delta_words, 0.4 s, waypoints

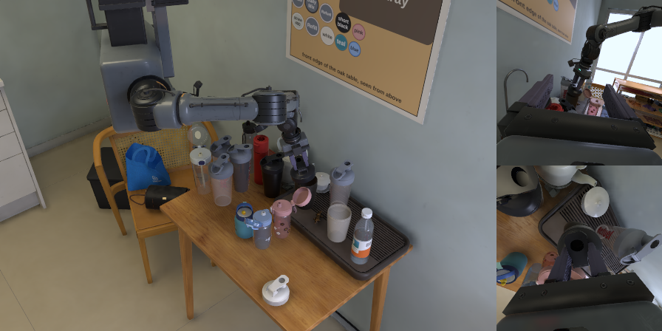R 170 1173 1492, 26 97 4, 95 -26 17, 33. L -106 1058 1691, 82 -18 -54, -55 -1 -84, 94. Base. Camera 1410, -1 62 78, 100 2 0

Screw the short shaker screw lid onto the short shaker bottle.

R right 1 down 16 tipaway 0 close 10 L right 1 tipaway 0 open 1 B500500500
